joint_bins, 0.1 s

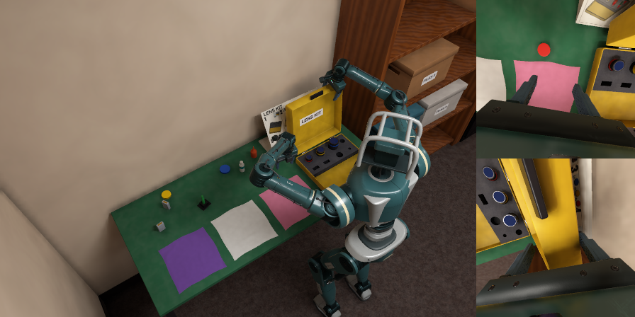R joints 104 33 -81 62 85 -96 -61, 624 -255 337, 27 0 -96, 96 -1 27, 86. L joints 112 36 -116 104 99 -71 55, 469 149 173, 10 -1 -99, -14 -99 -1, 70. Torso joints 433. Base. Camera -550 927 1764, 57 -29 -77, -52 -85 -7

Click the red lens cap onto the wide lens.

128 135 130 142 129 125 135 180 128 128 128 128 128 128 128 161 128 128 128 128
